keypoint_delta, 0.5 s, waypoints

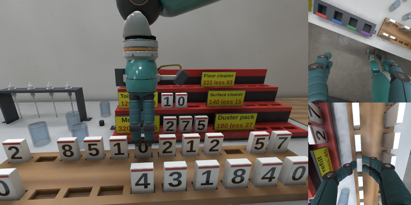R -22 150 247, 0 100 -4, 5 -4 -100, 9, tips 0 -14 146, 12 12 147, -12 11 147. L -390 -80 29, 0 100 0, 93 0 36, 126, tips 0 75 145, 12 -74 147, -12 -74 147. Base. Head -21 18. Camera 215, 0 31 95, 100 0 0

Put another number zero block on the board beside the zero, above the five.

R543424548500500493499501510t500514494i500490496m500489495 L500500500 B500500500
